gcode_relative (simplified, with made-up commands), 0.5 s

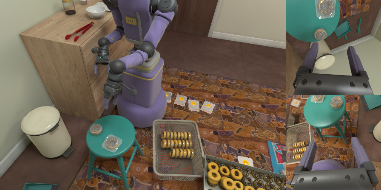R 325 -104 613, 71 35 -62, 34 -93 -13, 68. L 538 92 645, 41 -4 -91, 91 -8 41, 57. Camera 978 451 1252, -65 -29 -70, -43 90 2

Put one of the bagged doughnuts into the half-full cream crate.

T1 G91 G1 X-0.2 Y0.0 Z-43.8
T2 G91 G1 X-0.2 Y-0.4 Z-44.1
